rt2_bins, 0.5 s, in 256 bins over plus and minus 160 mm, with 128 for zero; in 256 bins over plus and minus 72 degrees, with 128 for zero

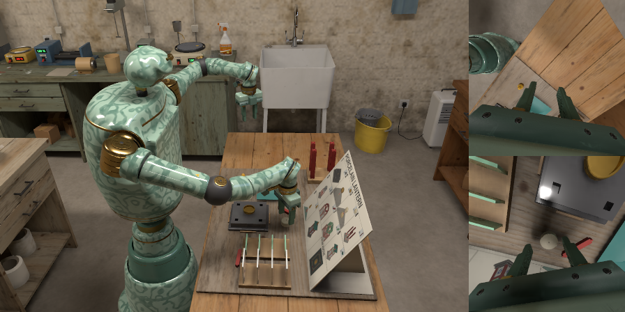R 563 -46 877, 0 0 -100, -55 83 0, 59. L 375 388 1065, 0 0 -100, 83 56 0, 41. Base. Camera 581 -1159 1839, -15 83 -53, 99 15 -4

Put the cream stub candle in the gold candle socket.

0 128 131 112 128 128 128 146 128 128 128 128 128 128 159 128 128 128
